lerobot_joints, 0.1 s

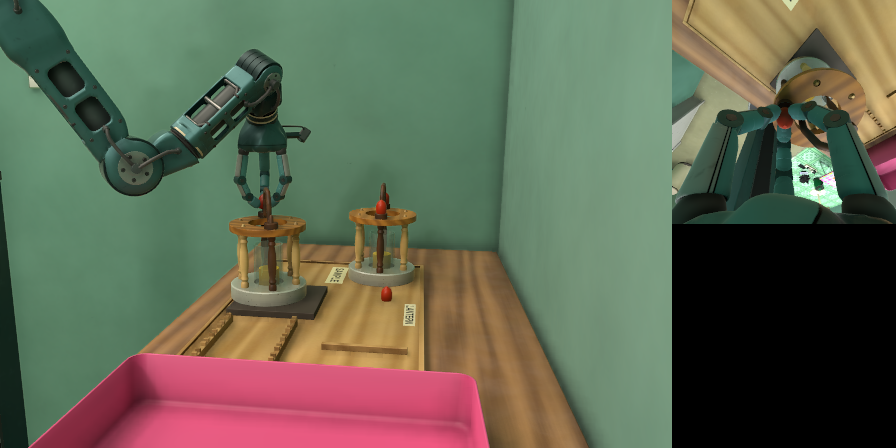R joints -47 25 107 38 -109 133, 321 355 192, 1 0 -100, 41 -91 0, 13, tips 0 -13 151, 13 7 151, -14 8 151. Torso joints 735. Base. Camera 849 -670 387, -34 92 -21, 94 35 1
{"j1.pos": -47.3, "j2.pos": 25.1, "j3.pos": 106.5, "j4.pos": 38.3, "j5.pos": -108.7, "j6.pos": 133.1, "grip.pos": 9, "thumb_x.pos": 0.0, "thumb_y.pos": -13.3, "thumb_z.pos": 150.9, "index_x.pos": 12.9, "index_y.pos": 7.4, "index_z.pos": 151.0, "middle_x.pos": -13.9, "middle_y.pos": 8.0, "middle_z.pos": 151.5, "t1.pos": 734.5, "forward.pos": 0.0, "left.pos": 0.0, "turn_left.pos": 0.0}

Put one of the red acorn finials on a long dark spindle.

{"j1.pos": -47.3, "j2.pos": 24.3, "j3.pos": 105.5, "j4.pos": 37.9, "j5.pos": -107.2, "j6.pos": 131.9, "grip.pos": 11, "thumb_x.pos": -1.0, "thumb_y.pos": 8.8, "thumb_z.pos": 137.9, "index_x.pos": -18.1, "index_y.pos": -6.6, "index_z.pos": 129.0, "middle_x.pos": 18.0, "middle_y.pos": -10.9, "middle_z.pos": 124.6, "t1.pos": 734.4, "forward.pos": -0.2, "left.pos": 0.0, "turn_left.pos": 0.0}
